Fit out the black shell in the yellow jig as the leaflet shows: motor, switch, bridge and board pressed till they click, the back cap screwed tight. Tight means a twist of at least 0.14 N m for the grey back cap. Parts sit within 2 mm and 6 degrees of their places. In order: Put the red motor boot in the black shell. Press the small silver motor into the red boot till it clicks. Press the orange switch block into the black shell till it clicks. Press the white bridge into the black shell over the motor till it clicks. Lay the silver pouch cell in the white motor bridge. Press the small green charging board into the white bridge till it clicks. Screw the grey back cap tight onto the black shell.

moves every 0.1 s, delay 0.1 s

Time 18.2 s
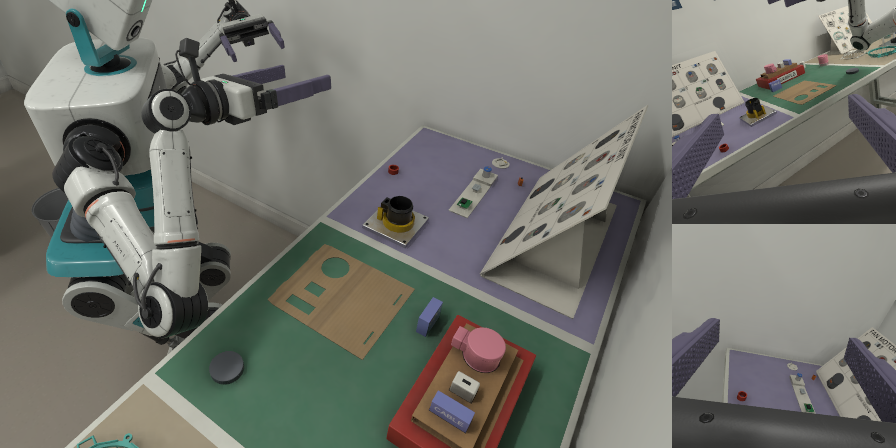C543 R488592452576507565565481426128e438646361 L449625563537507407407513464128e369664600

hold
B500500495
B501500483
B503500467
R500500499 L501500499 B505500453
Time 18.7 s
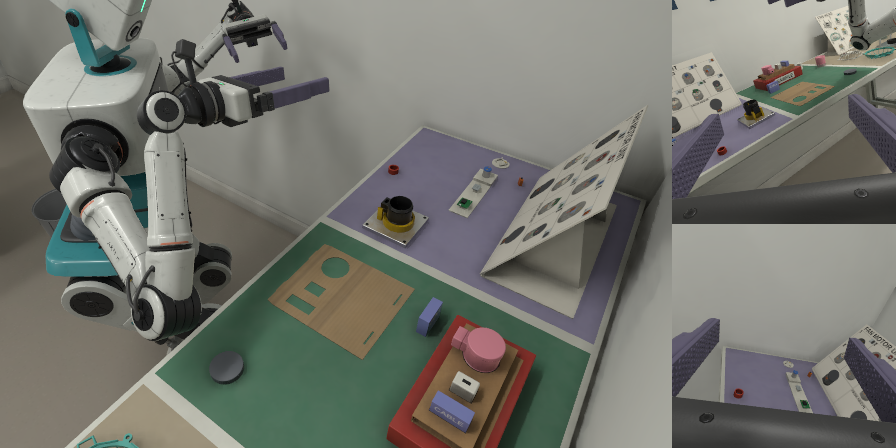C543 R487592446579507561561481423128e432646358 L454625559532507406406513469128e376664600

R500500498 B505500441
L501500499 B505500434
B506499432
B506499434
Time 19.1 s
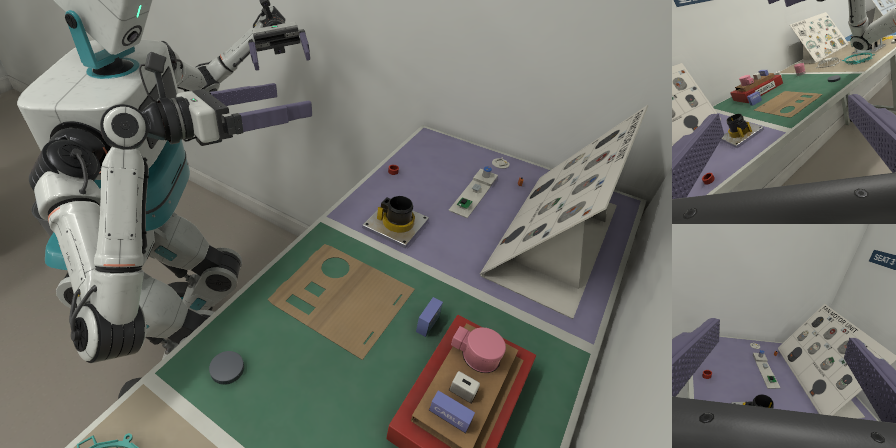C543 R481592423589507544545481413128e411646348 L471625541513507401402513488128e403664597

B505500440
B504500450
R500500501 B503500463
L500500501 B502500479
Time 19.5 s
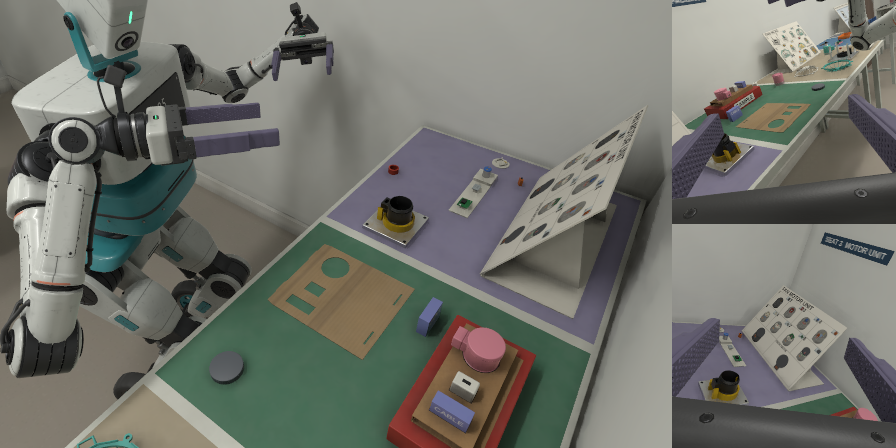C543 R474592407595507530531481407128e392646343 L482625525498507400401513503128e423664590

R501500501
R501500502 L499500502
hold
hold
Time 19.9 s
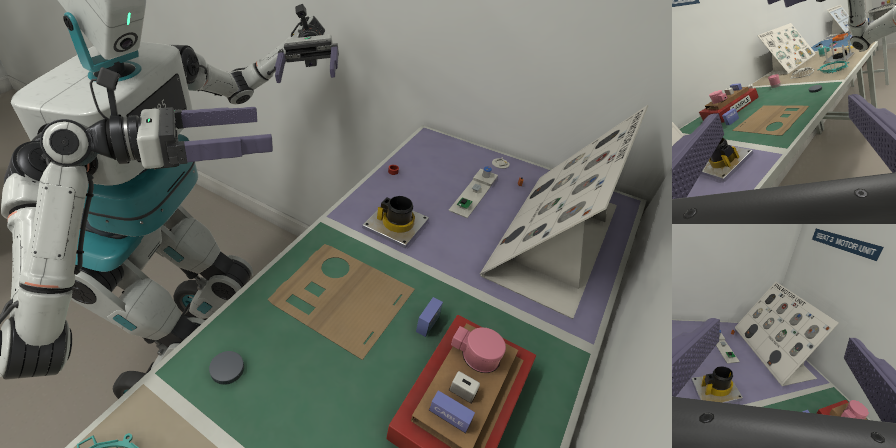C543 R474592406595507529530481406128e391646343 L483625524497507400401513504128e424664589

hold
L502491497498501503460
L505480493495503506460
L508467489493505511460
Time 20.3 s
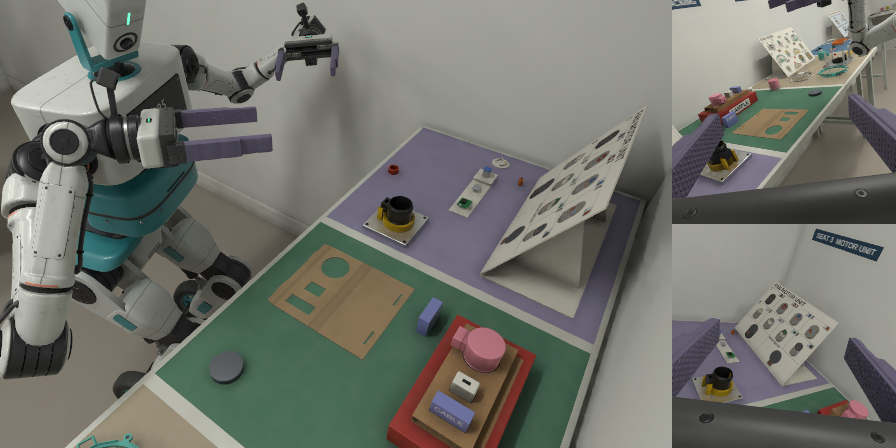C543 R474592406596507529530481406128e391646343 L484621523494503400401508506128e427663590

L511456485491506517500
L514449479493507523460
L516447473496507527468
L519456467501505530500
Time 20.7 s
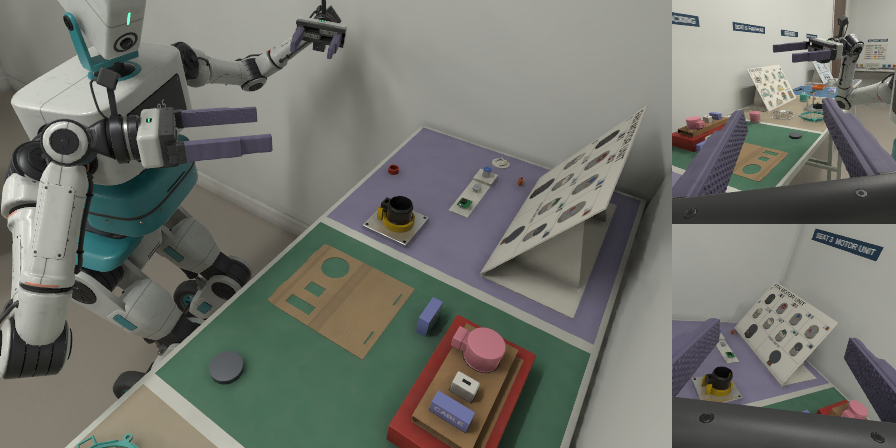C543 R474592406596507529529481406128e391646343 L489600513484491402404477518064e440650590

L522470461508504532500
L526491456515500532500
L528513452522494529500
L529535455528489525500
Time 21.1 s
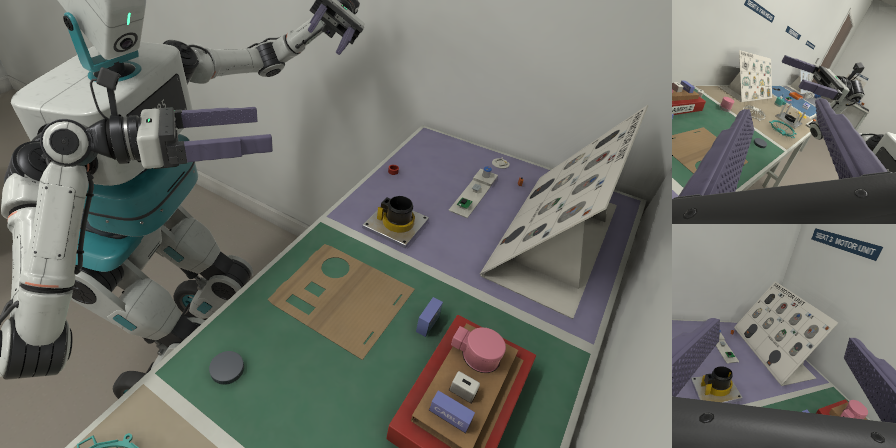C543 R474592406596507528529481406128e391646343 L500595495485505401426434508064e454637584

L531553462532486520500
L532567473534484515500
L532575485535482510500
L532577498536480504500
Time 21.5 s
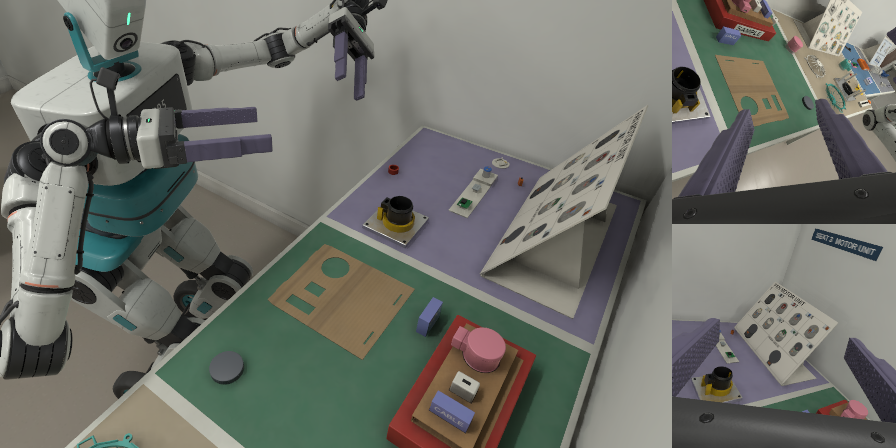C543 R474592406596507529529481406128e391646343 L513622483500550413448426457064e462629578

L533577510537480499500
L534571521536481494500
L535563530536482490500
L532549533532485488500
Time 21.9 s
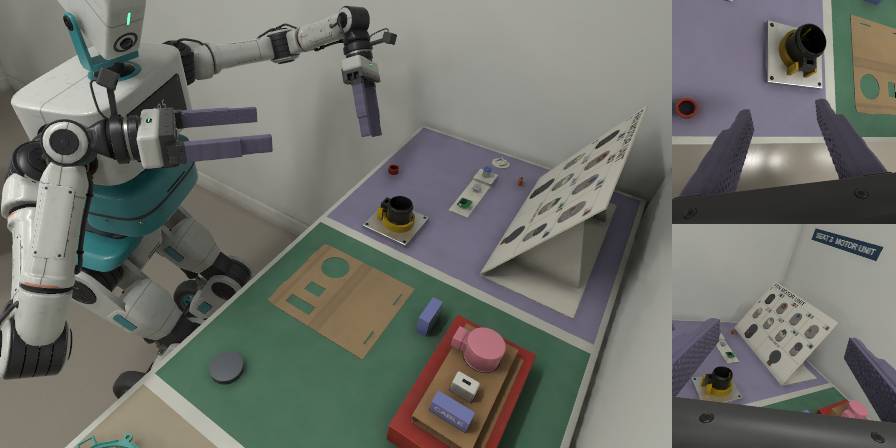C543 R474592406596507529529481406128e391646343 L528652491524586454463464414064e466625573

L527534530526488487500
L520520523520492489500
L514510516513495492500
L507505509507497495500
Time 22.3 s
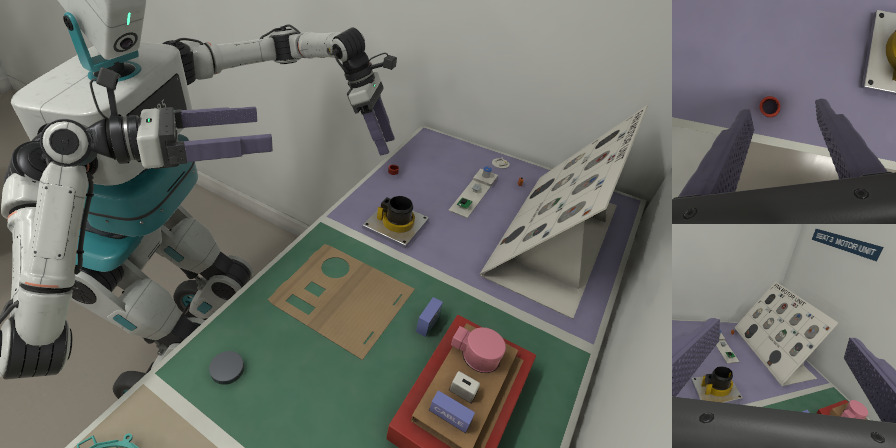C543 R474592406596507529530481406128e391646343 L537662501542590486472497404064e468624570

L502502503
hold
hold
L507510499500500500480
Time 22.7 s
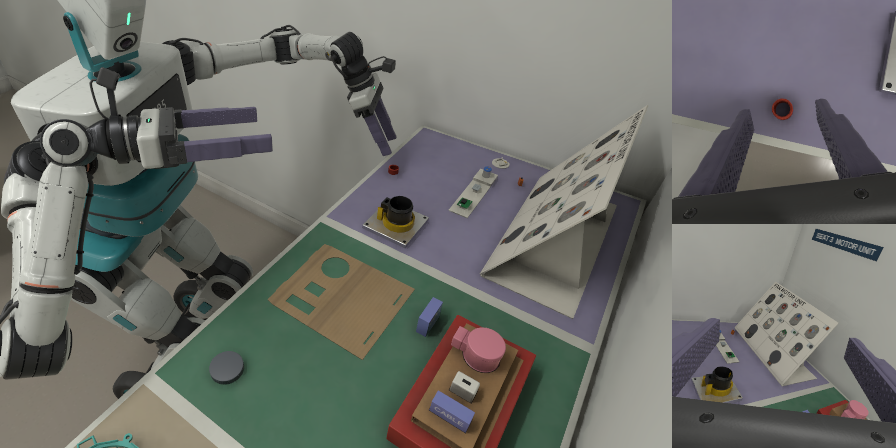C543 R474592406596507529530481406128e391646343 L538663502543589488474500404064e468624570

L513520499
L514523499
L513518499500500500500
L507510499
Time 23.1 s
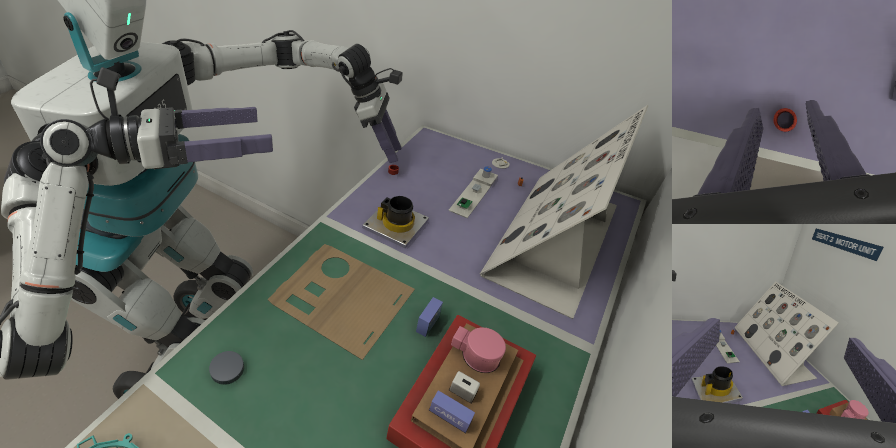C543 R474592406596507529530481406128e391646343 L544671502543589488474500404044e469627567

hold
hold
hold
hold
L500509500
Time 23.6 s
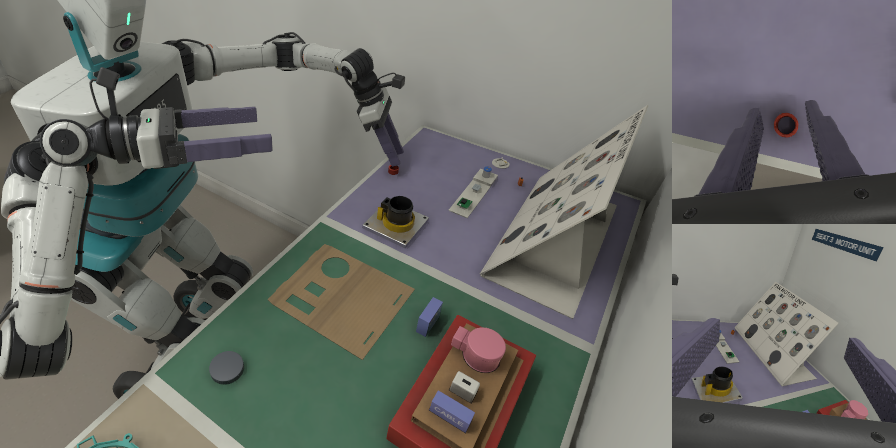C543 R474592406596507529530481406128e391646343 L544672502543589488474500404044e469628567

L500517500
L500517501
L500511501
L500505500
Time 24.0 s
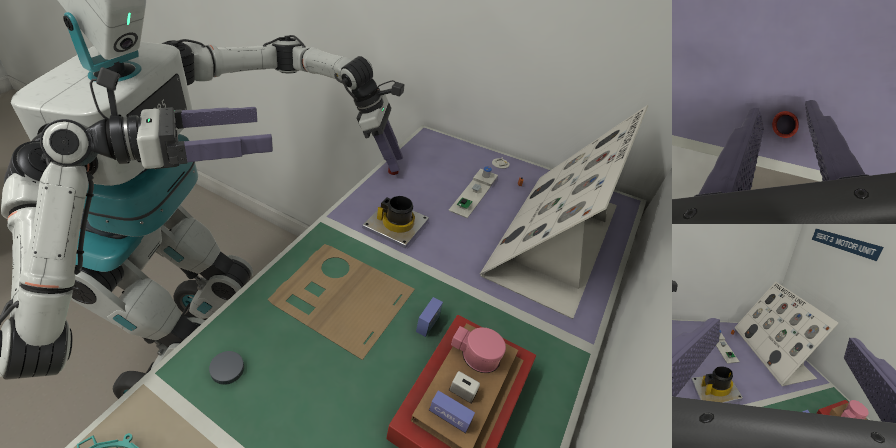C543 R474592406596507529530481406128e391646343 L544678502543589488474500404044e468630568

hold
L500501500
L500501500500500500479
L500500500
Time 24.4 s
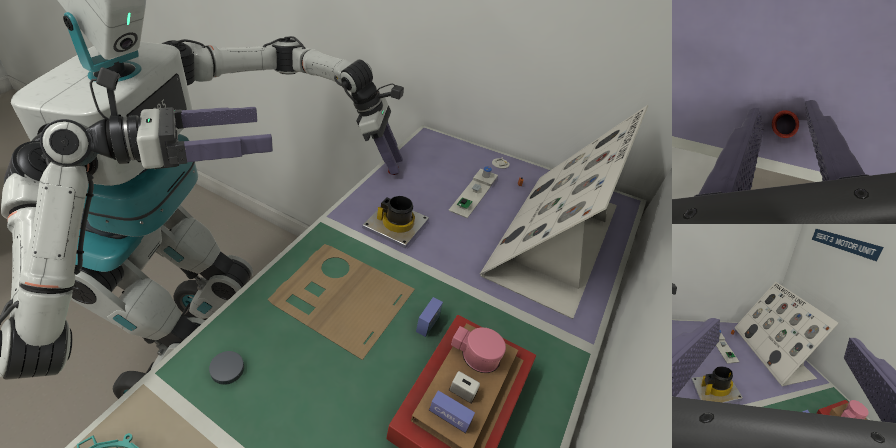C543 R474592406596507529530481406128e391646343 L544679502543589488474500404044e468630568

hold
hold
hold
hold
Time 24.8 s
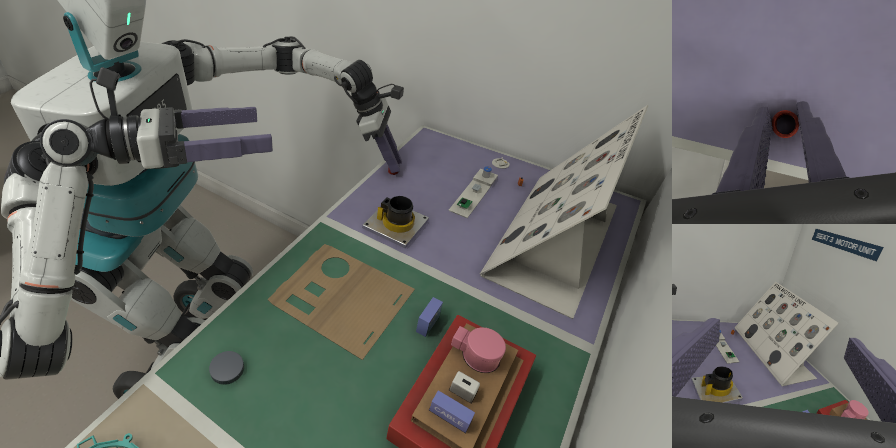C543 R474592406596507529530481406128e391646343 L544679502543589488474500404027e468630568

L500500500500500500495
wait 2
L500487500
L500472499
L500457497
L500452492501501501500
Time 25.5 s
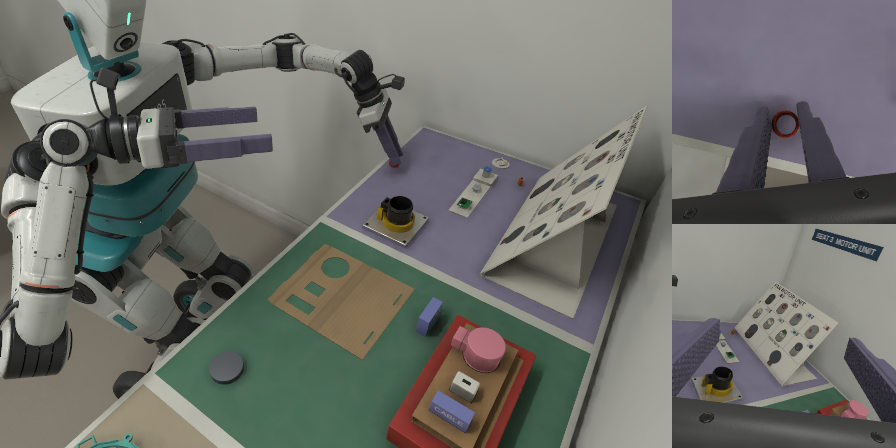C543 R474592406596507529530481406128e391646343 L544668501543589488474500404027e470626567

L499458475500505501500
L498471457500508500500
L498485447500510499500
L498495442500511499500
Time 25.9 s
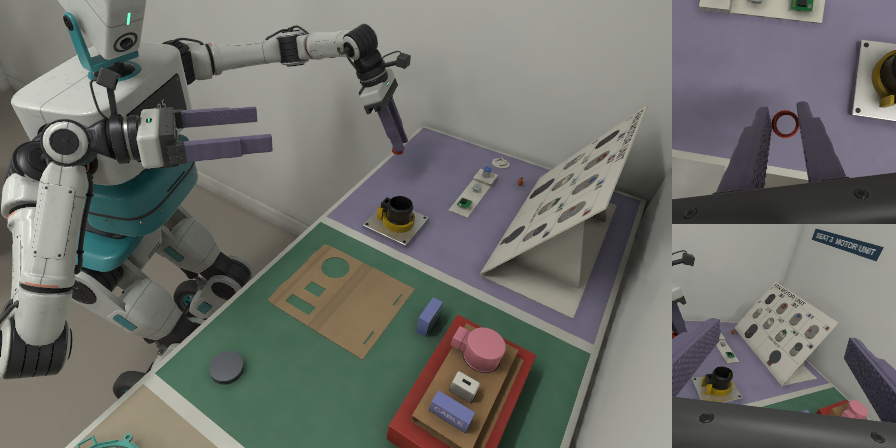C543 R474592406596507529529481406128e391646343 L543655485541590484463500407027e475620554

L498500441500511500500
L497501441500511500500
L497500443500510499500
L497500447499509499500
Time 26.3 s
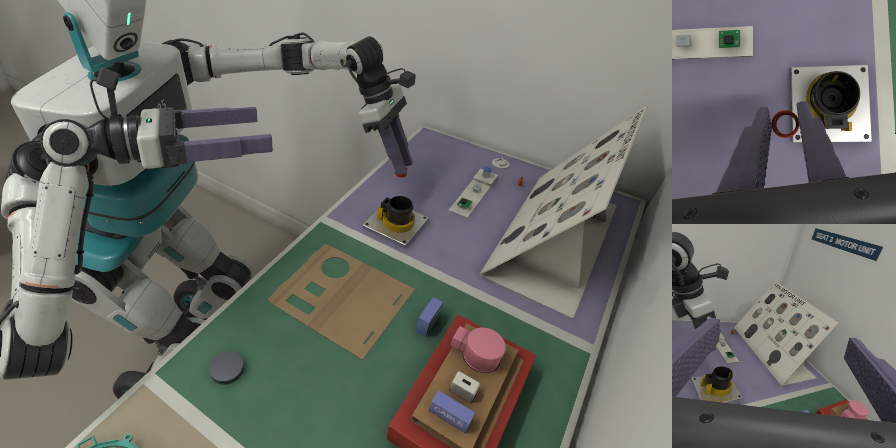C543 R474592406596507529529481406128e391646343 L542655460538590478449500414027e479618535

L498506461499507499500
L499512477499505499500
L500511490
L501506498
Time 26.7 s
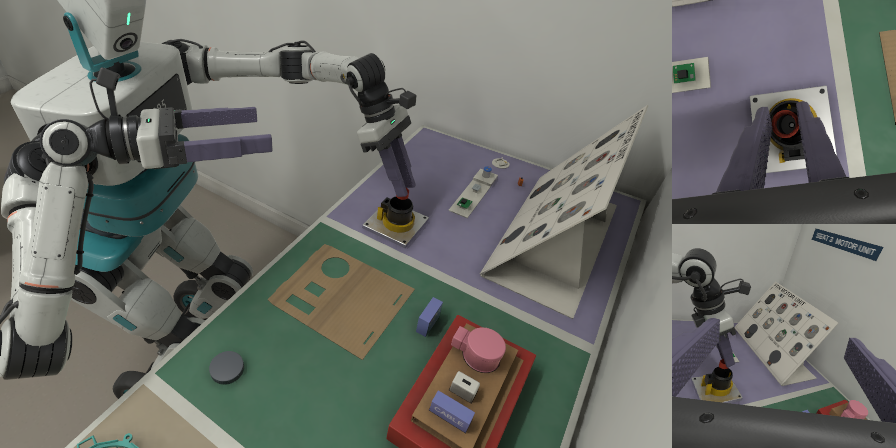C543 R474592406596507529530481406128e391646343 L542658448537589474442500418027e479619526

L500502500
hold
hold
hold
L499506500
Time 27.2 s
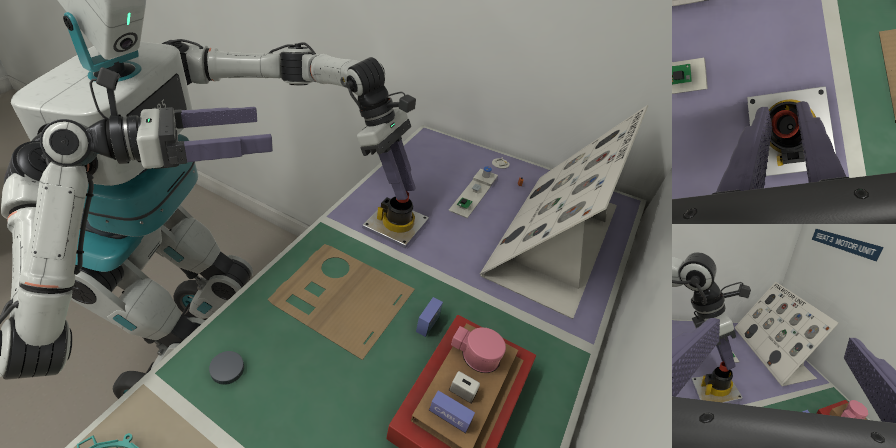C543 R474592406596507529530481406128e391646343 L542659448537589474442500418027e479619526

L498513499500501500500
L499515499
L499511499500501500515
L499506499500500500505
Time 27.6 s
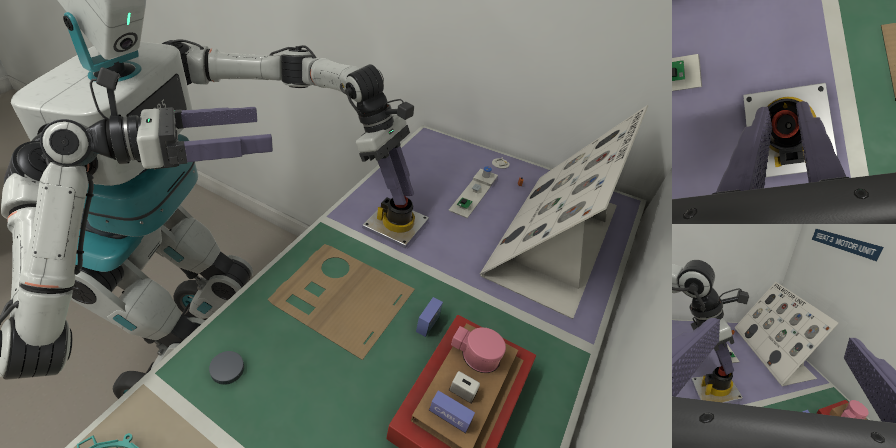C543 R474592406596507529530481406128e391646343 L541664447536589474441500419027e479622527

L500502500
hold
L500500500
hold
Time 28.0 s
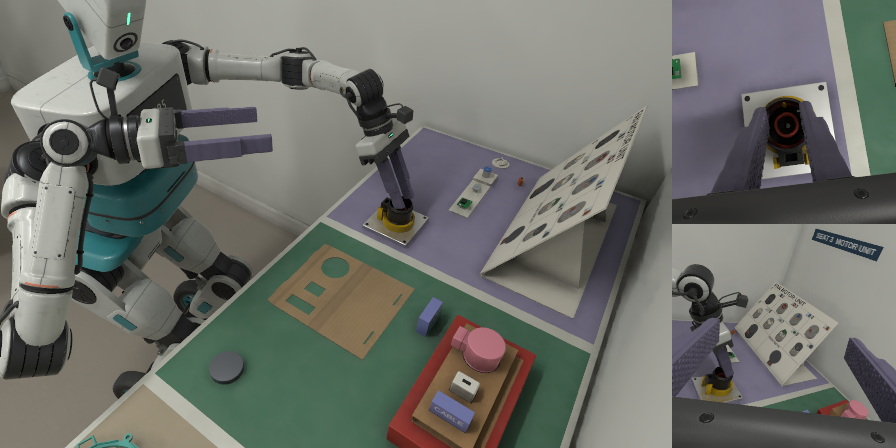C543 R474592406596507529530481406128e391646343 L541665447536589474442500419032e479622527

hold
hold
L500489500
L499477502
L494470509
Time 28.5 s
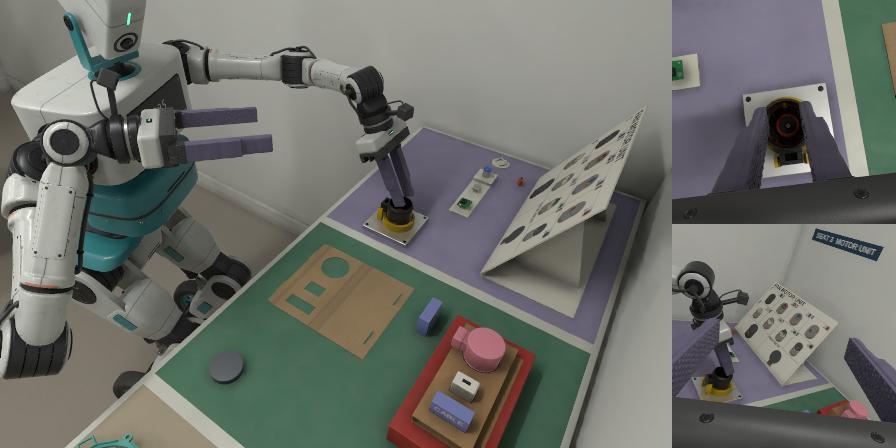C543 R474592406596507529530481406128e391646343 L541660447537589474442500419032e479620527

L488471518
L482480527
L478490533
L477496535
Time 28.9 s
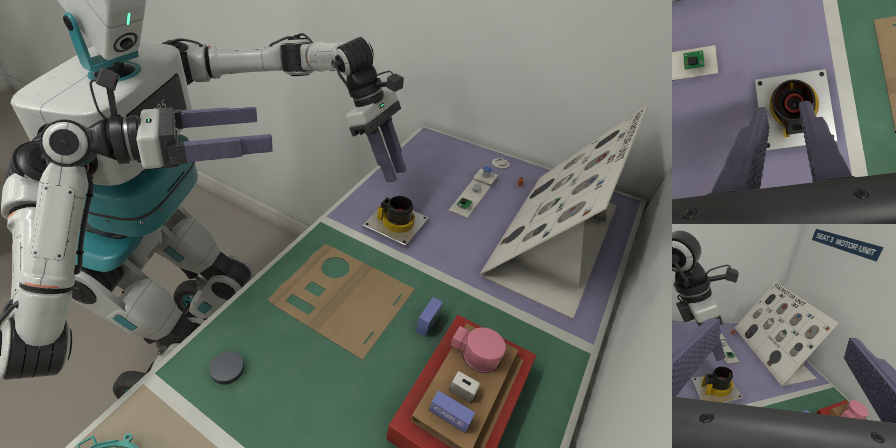C543 R474592406595507529530481406128e391646343 L534651458537589474442500419032e478618539

L477497535
L480498530
L484498524
L491500513
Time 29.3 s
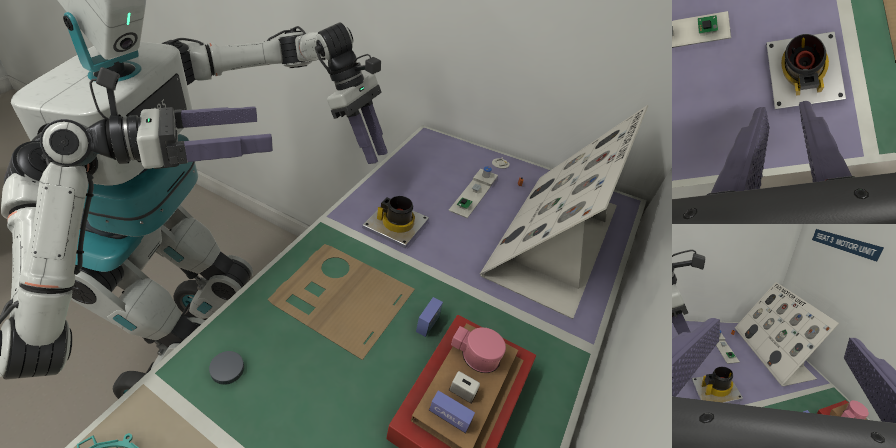C543 R474592406595507529530481406128e391646343 L525649471537589474442500419032e475619553

hold
hold
hold
B501500501
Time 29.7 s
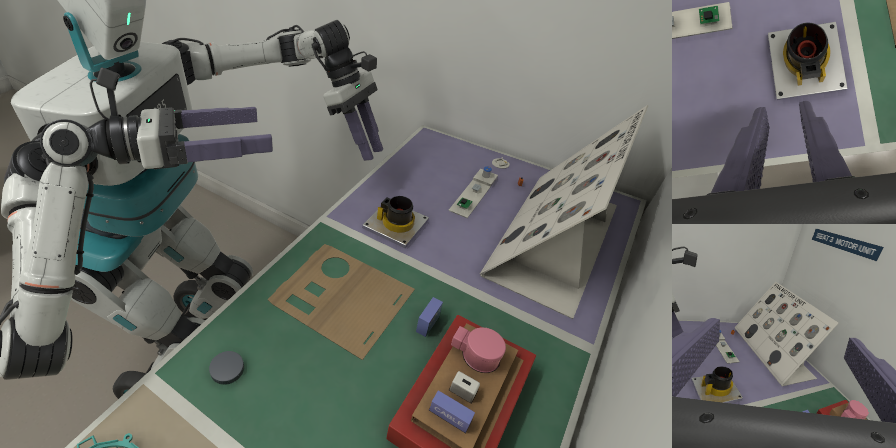C543 R474592406596507529530481406128e391646343 L524649472537589474442500419032e475619554

B508500503
B521500507
B536500511
B548501515
